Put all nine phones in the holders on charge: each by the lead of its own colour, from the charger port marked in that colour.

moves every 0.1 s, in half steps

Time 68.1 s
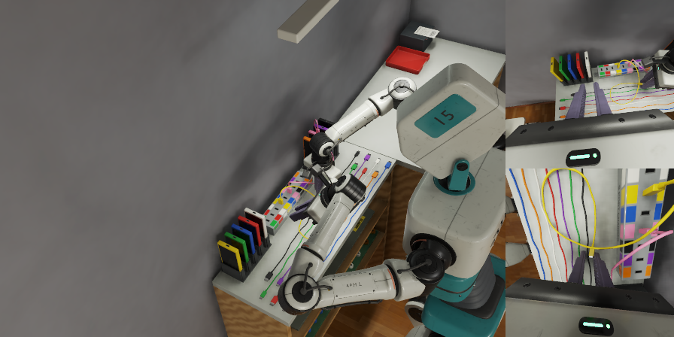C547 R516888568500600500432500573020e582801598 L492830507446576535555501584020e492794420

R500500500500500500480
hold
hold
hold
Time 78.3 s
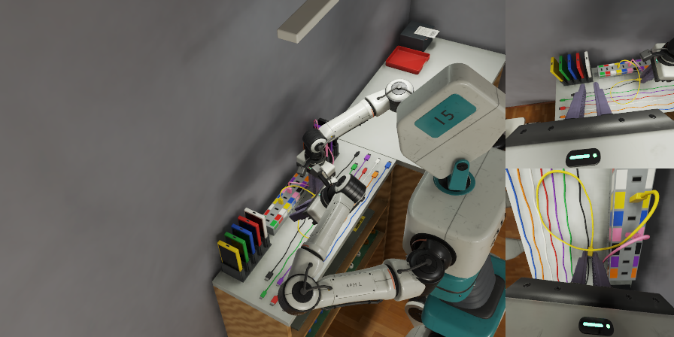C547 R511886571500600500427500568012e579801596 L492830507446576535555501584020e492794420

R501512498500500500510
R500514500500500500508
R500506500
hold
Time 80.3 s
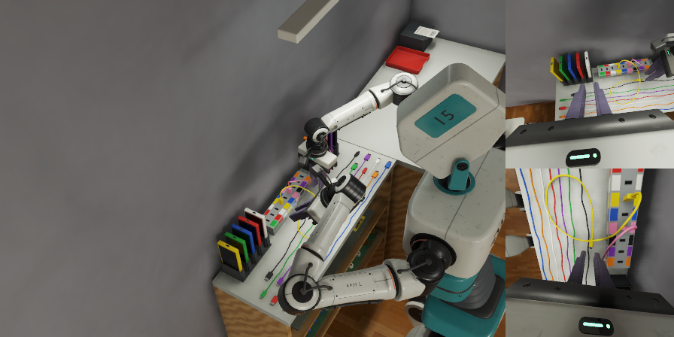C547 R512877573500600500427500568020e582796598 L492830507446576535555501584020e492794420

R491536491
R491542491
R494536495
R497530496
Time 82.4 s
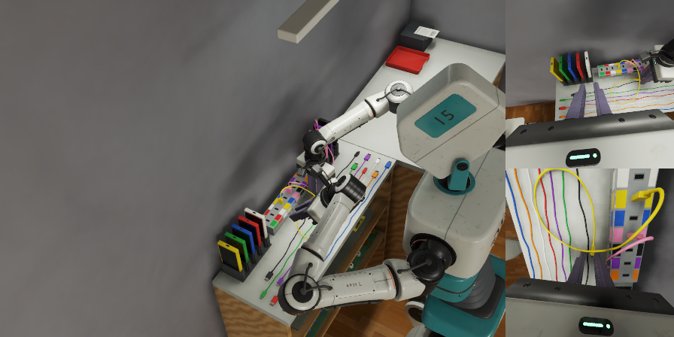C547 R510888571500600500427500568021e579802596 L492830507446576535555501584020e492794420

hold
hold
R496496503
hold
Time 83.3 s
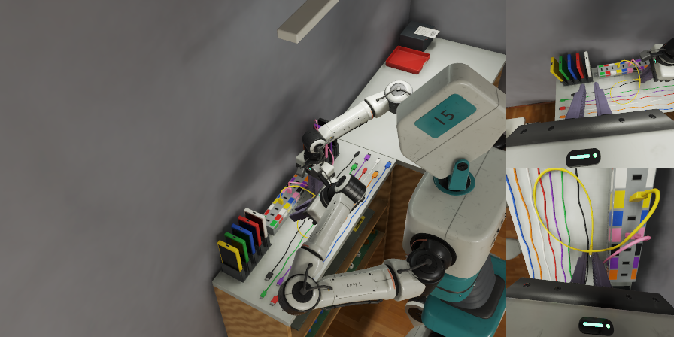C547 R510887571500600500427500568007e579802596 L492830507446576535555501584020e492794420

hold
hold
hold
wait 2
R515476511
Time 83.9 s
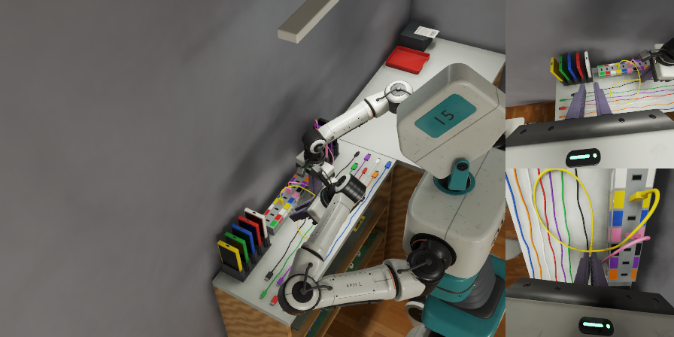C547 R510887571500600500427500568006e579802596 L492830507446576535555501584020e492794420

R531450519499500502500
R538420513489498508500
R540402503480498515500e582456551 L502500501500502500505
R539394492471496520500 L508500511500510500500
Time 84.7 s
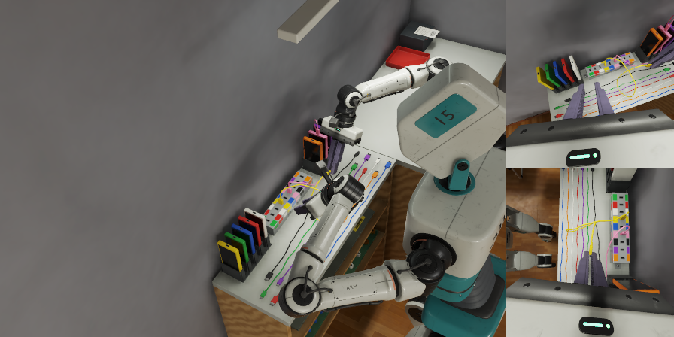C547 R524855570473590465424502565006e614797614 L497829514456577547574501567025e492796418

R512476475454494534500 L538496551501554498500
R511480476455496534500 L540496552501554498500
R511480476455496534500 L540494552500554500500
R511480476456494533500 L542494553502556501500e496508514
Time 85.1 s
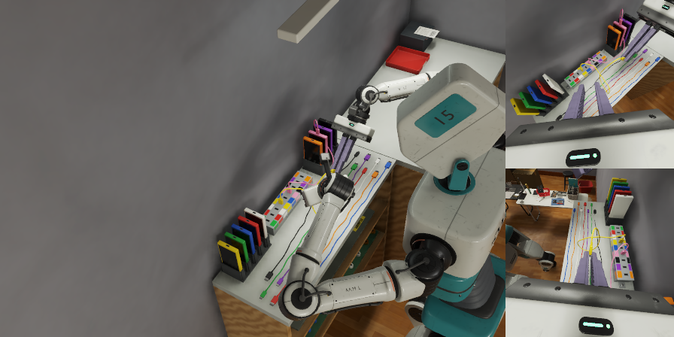C547 R526850564455564438421503561006e631809617 L506828525479577560594501533025e491799419

R511480476456494533500 L542496553502556501500
R511478476455496534500 L540496552500554500500
R511478476455496534500 L540496552500554500500
R509480480459496532500e516548490 L540494552500554500500
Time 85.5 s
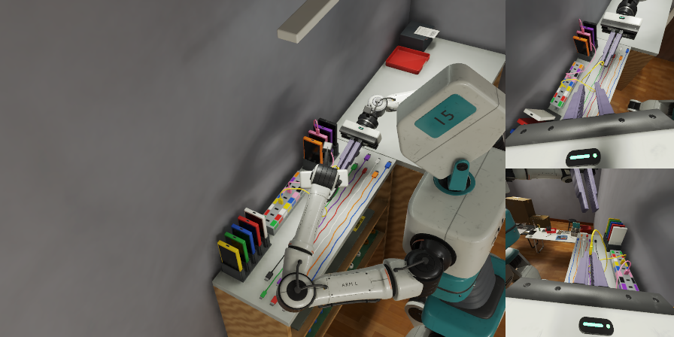C547 R529846559446528421418502557006e640820615 L515827536505577563600500492025e490802427

R508482482463496527500e507542490 L538494551500554500500
R507486485472496522500e502534492 L540496552502556501500
R505492489482498516500 L541500550502552501500
L536516550500536500500
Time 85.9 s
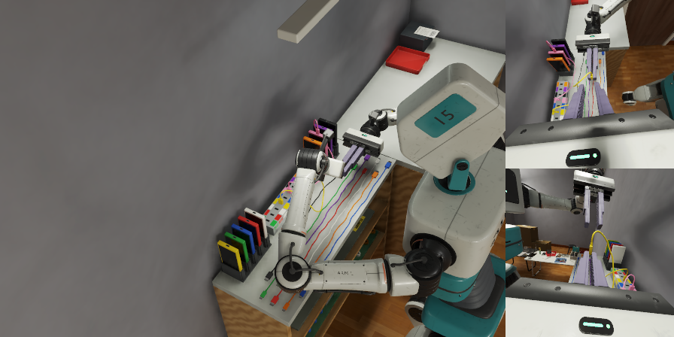C547 R530843556445501417417500555006e641827614 L524826547530577556588500453025e489804442

R501498498496500503500 L533532548500520500500
L526538539
L520536529
L516532523
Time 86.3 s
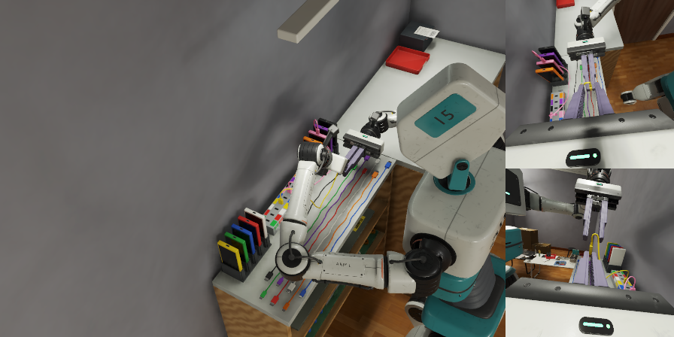C547 R530843556445499417417500555006e641828613 L530834556535577554584500446025e490808451

L514528518
L508516512
L503506504500500500475
L500502500
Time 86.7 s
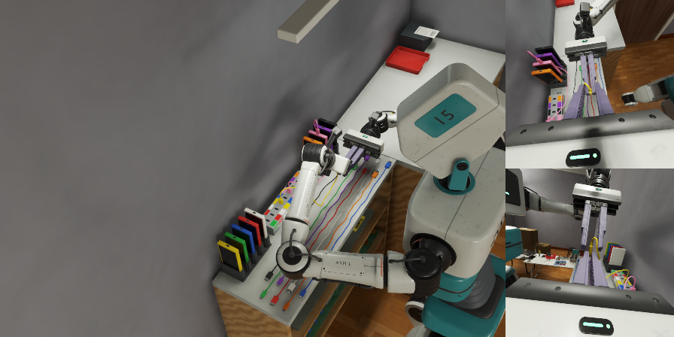C547 R530843556445500417417500555006e641828613 L532837559535577554584500446025e490809453

hold
hold
hold
hold
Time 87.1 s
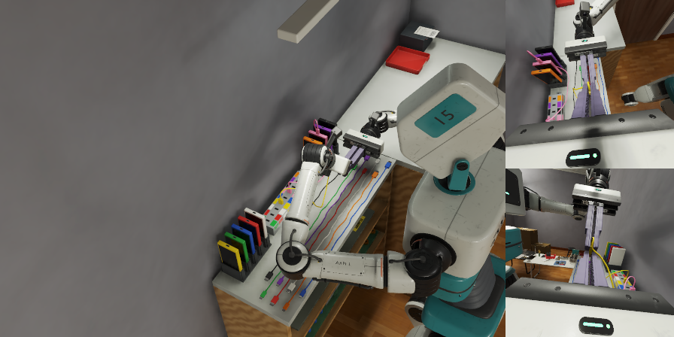C547 R530843556445500417417500555006e641828613 L532837559535577554584500446006e490809453

hold
hold
R500500500500498500513
hold
hold
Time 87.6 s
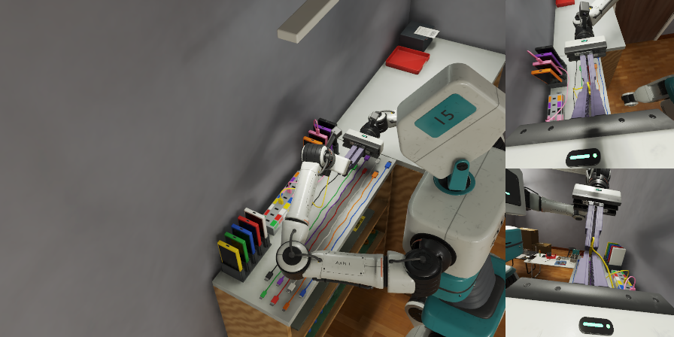C547 R530843556445500416416500555006e641828614 L532837559535577554584500446006e490809453

R501500498
hold
hold
R505500509
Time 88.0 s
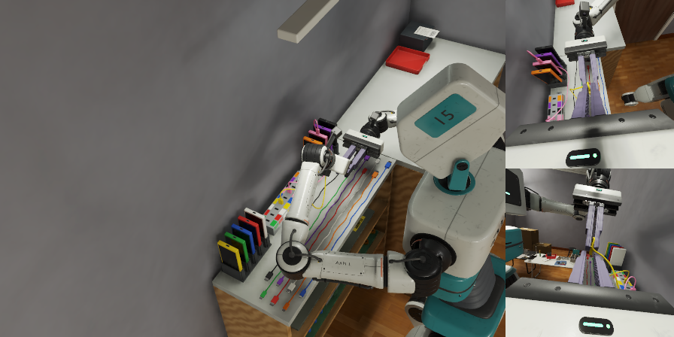C547 R530843556445500416416500555019e641828614 L531837559535577554584500446006e490809453

R514500522
R520500529 L500500500500494500500
R518500528 L500500500500484500500
R511500518 L498500499500472500500
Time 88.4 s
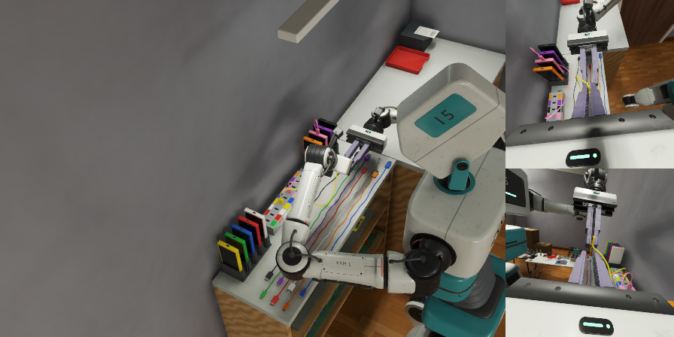C547 R534843562445500416416500555019e644827613 L531837559530577556588500453006e490809453

R505500509 L496498498500458500500
L496498498500450500500
L496500498500446500500
L496500500500446500500
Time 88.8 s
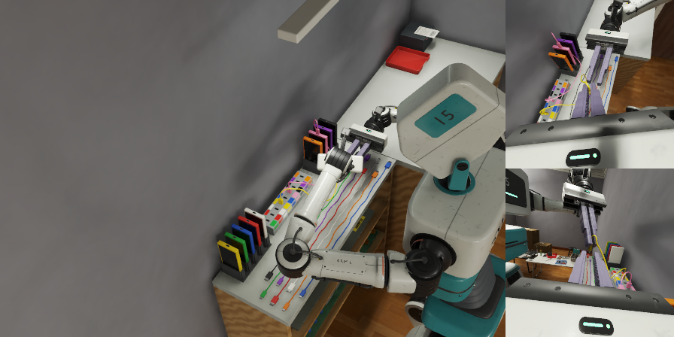C547 R534843562445500416416500555019e644827613 L531837558507577564599501488006e490804451

L496500500500446500500
L496500498501444498500
L496500498501444498500
L496500498500444500500
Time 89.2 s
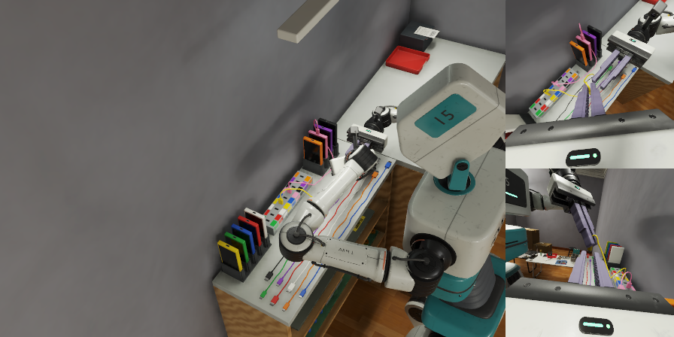C547 R534843562445500416416500555019e644827613 L530837558484577562597500524006e492798460

L497500501498444499500
L497500501500444500500e532466568
L496500498500444500500
L496500498500448500500
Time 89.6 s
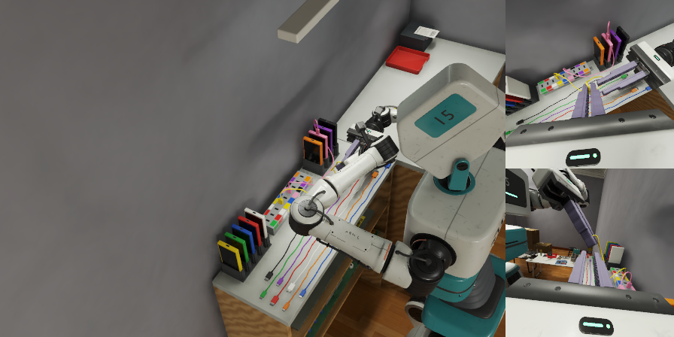C547 R534843562445500416416500555019e644827613 L529837558458577548576500565006e500791475

L498500499500452500500
L496502498500460500500e538468542
L498500499500470500500e531456523
L498498499500484500500e521466512
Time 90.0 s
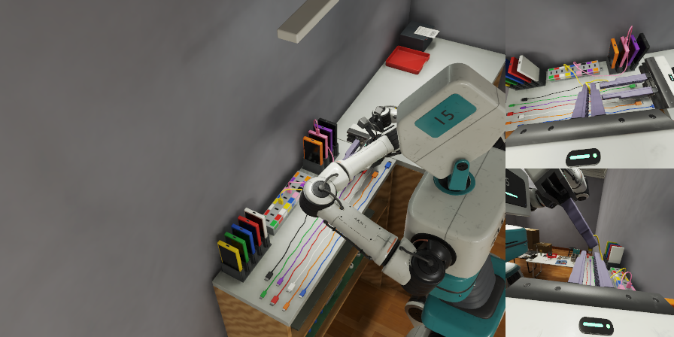C547 R534843562445500416416500555019e644827613 L529837558446576536556500583006e508785484

L500500500
hold
L500500500501500498500
L500500500
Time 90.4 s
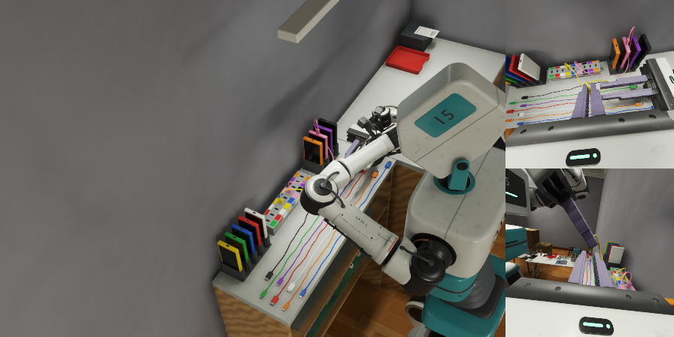C547 R534843562445500416416500555019e644827613 L528837558446577535555500584006e509783484

hold
hold
hold
R507496510508504493500 L481496474
R514494522516510485500 L461492447
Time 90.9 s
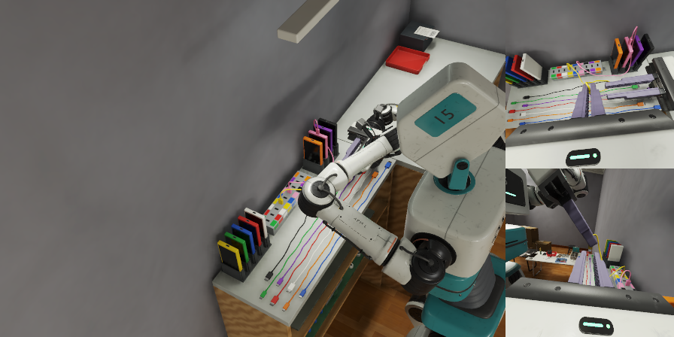C547 R535842564444505418418501557019e646825614 L526837554446577535555500584006e507783482

R523490531524514478500 L442488420
R528488539528518473500 L431488406
R532486546530520468500 L426488399
R534484546533520467500 L426488397497498501500e461504370
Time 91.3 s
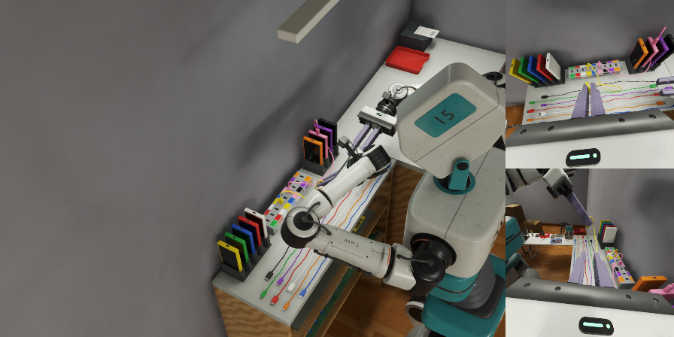C547 R542839572437534430427505568019e657813612 L511834534447577536555499583006e495784460

R534484546533520467500 L426488397e475506365
R534486549533520467500 L426486397e485516356
R532486550534522465500 L426488397e499524354
R533486548534522465500 L426488399e514530352
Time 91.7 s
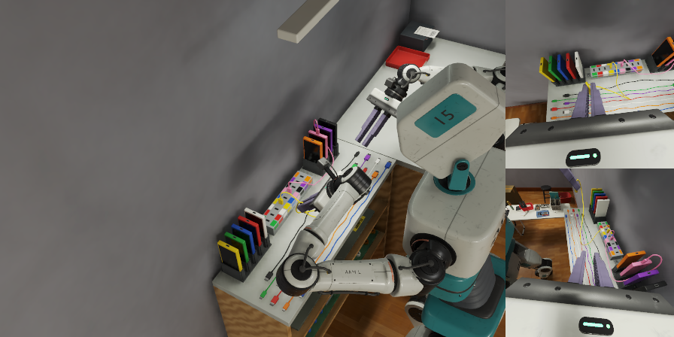C547 R549836583440565453440503580019e663807610 L495831512446577535555500584006e492787429

R530486545530520470500 L426488399e530534355
R525488540526518472500 L425488401e544534362
R520492529521514479500 L414490409
R513496519513508486500 L403492424
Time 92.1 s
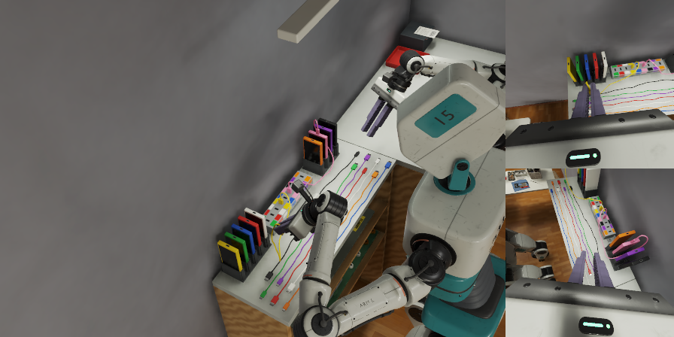C547 R554833590449581472450498586019e659805612 L477829492447577535555500584006e500795399

R507498510506504492500 L394498453
L391502478
L409504493
L436502499
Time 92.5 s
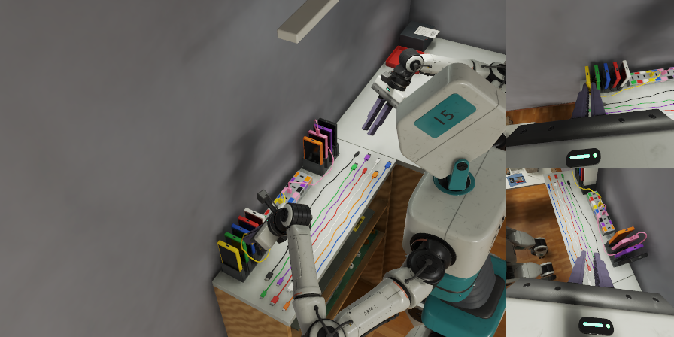C547 R555833591451583474451498587019e658805613 L456829487447577535555500584006e504799393

L468500503
hold
hold
hold
hold
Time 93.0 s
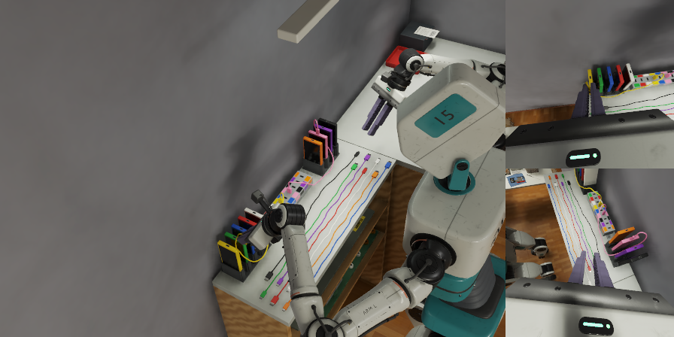C547 R555833591451583474451498587019e658805613 L453830487446577535554500584006e503800393

L500500500
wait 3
L476504518
L453512535
L447528539
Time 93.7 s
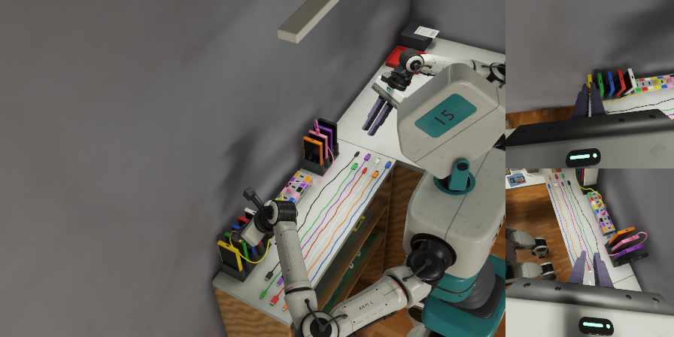C547 R555833591451583474451498587019e658805613 L449831491447577534554500584006e501800398

L451538534e483504527
L463544523e490504517
L472546513
L480540510
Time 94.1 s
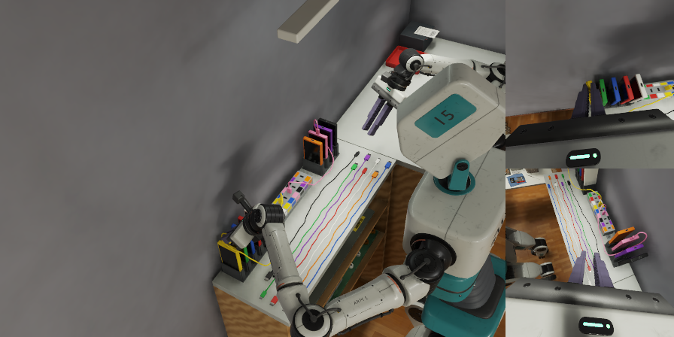C547 R555833591451583474451498587019e658805613 L439841497446577534554500584006e498801402

L485528508
L493514506
hold
hold
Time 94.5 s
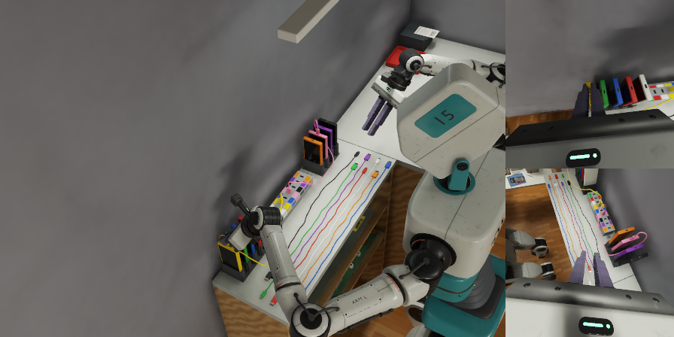C547 R555833591451583474451498587019e658805613 L438844498446577534554501584006e497802404

hold
hold
L501502498
L501506498
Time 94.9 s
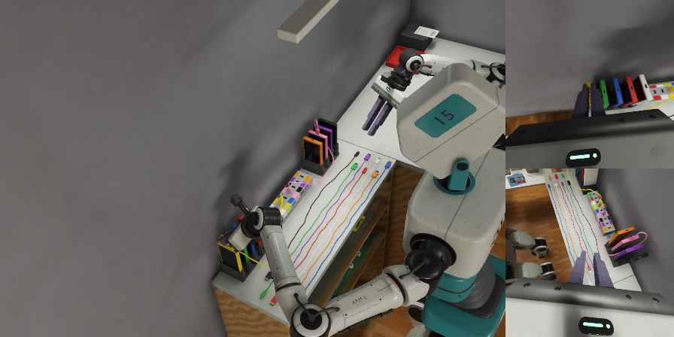C547 R555833591451583474451498587019e658805613 L438844498446577535554500584006e497802403

L501510498
L501514498
L501516498
L502520496
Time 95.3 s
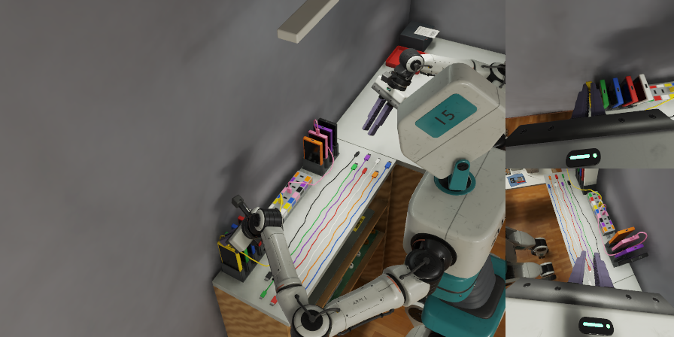C547 R555833591450583474451498587019e658805613 L438844498445576535554500584006e497803403

L502524496
L504528497
L504532495
L504536495
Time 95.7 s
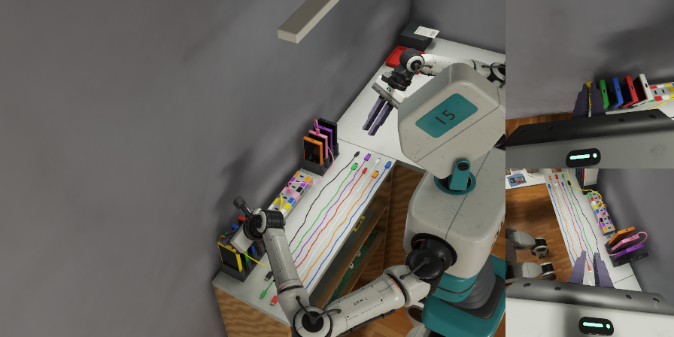C547 R555833591450583474451498587019e658805613 L438845498444574536555500584006e498803402

L504538495
L505542494
L505546494
R497500501 L505546494
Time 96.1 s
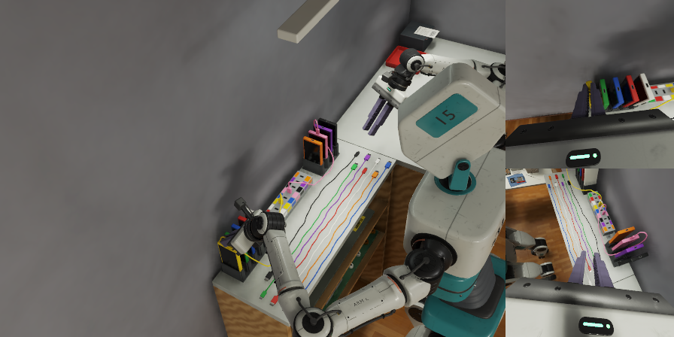C547 R555833591450583474451498587019e658805613 L438846498443574537554500584006e498804402

L508550493495500491500
L496504500500500500500
hold
hold
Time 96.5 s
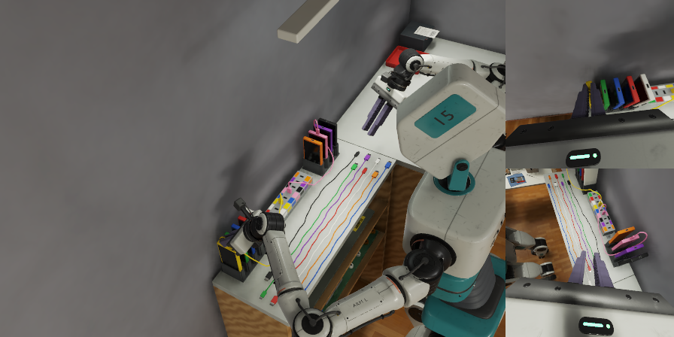C547 R555833591451583474451498587019e658805613 L438846498443574537554500584006e498804401

hold
hold
hold
L500504500500500500510
L500504500500500500509
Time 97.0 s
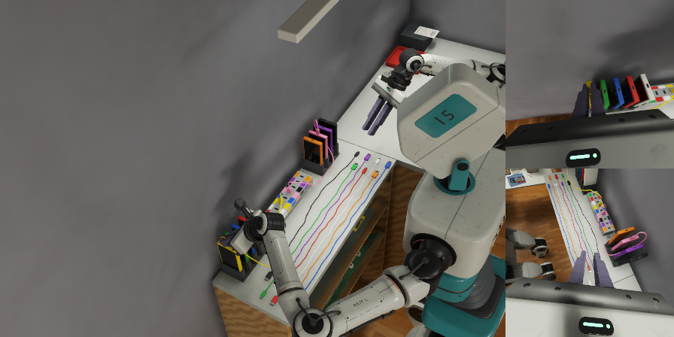C547 R555833591450583474451498587019e658805613 L438846498443574537554500584006e498804401

hold
hold
hold
R494500493500506500500 L511486494
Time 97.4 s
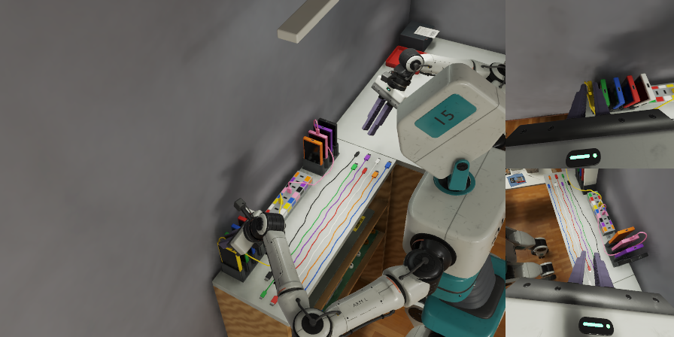C547 R555833591450583474451498587019e658805613 L438846498443574537554500584016e498804401

R485498484499516502500 L528462482500500500508
R475496473500530504500 L548440467498502499500
R469496463500542504500 L565428460496506498500
R463496456498548504500 L568450463489520499500
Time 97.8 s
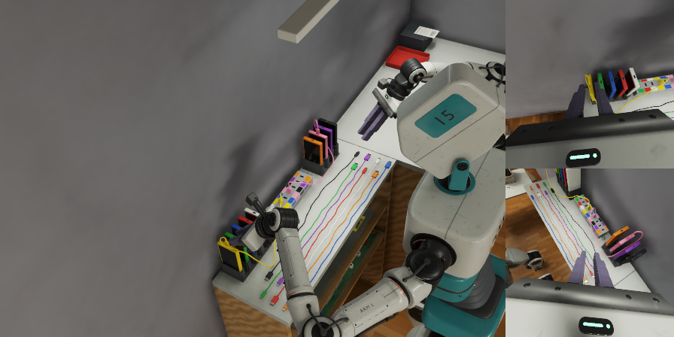C547 R549833585444582488474497597019e655805613 L450833491445574538558502582024e502802395

R459494455497550505500 L559492472478536499500
R456494453499552506500 L550524479472546498500
R456494453497554505500 L547534484470552497500
R458494454497554505500 L544538485472552498500
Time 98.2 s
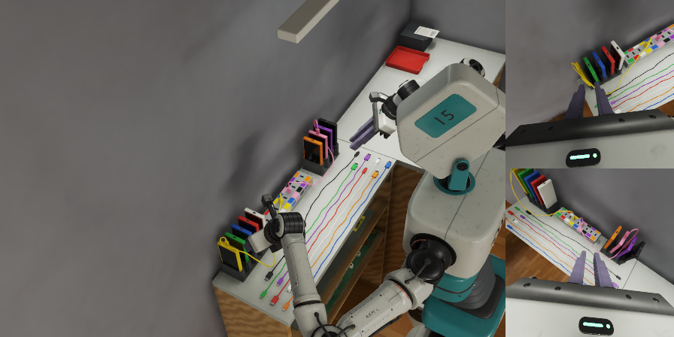C547 R539831575440579510513497599019e636801617 L461837486459582539582515555024e506802390

R458494454497554505500e361456486 L544538485472552498500
R459492455499550506500 L543538484470552497500
R464494459499546506500 L539540487470552497500
R471496467497538505500 L527544495470552497500e487492518
